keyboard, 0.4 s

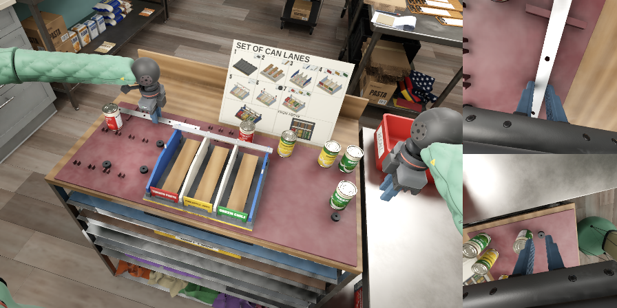R 420 561 393, 0 100 0, -27 0 -96, 20. L -226 732 806, 3 100 9, 27 -9 96, 20. Camera 756, 5 75 66, 100 -7 0

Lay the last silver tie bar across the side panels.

R> a1 L> d11 r53 s12 k1 x20
